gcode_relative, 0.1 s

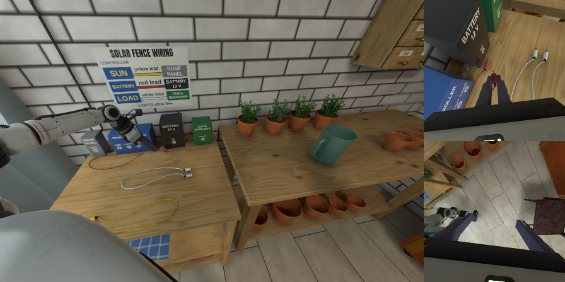R 340 -489 1122, 0 0 -100, 0 -100 0, 128. L 477 573 881, 42 -17 -89, -38 -93 0, 13. Base. Head 30 38. Camera 145 43 1353, 69 39 -61, 50 -87 0

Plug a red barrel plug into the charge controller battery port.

T2 G91 G1 X-3.5 Y5.8 Z-0.4 A0.0 B0.0 C4.1 S0.4
